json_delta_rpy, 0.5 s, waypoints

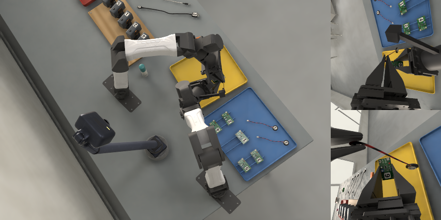R 374 12 120, 87 18 -45, -13 -81 -57, 29. L 357 -31 207, 26 -47 -84, -68 52 -51, 5. Camera -77 -453 1834, 11 29 -95, 72 -68 -12

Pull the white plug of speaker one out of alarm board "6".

{"right": {"position": {"x": -14.3, "y": 4.5, "z": -3.4}, "rotation": {"roll": 0.5, "pitch": 1.3, "yaw": -0.6}, "grip": 0.25}, "left": {"position": {"x": 37.0, "y": -21.6, "z": 16.0}, "rotation": {"roll": -0.9, "pitch": -1.2, "yaw": 0.5}, "grip": 0.00}}
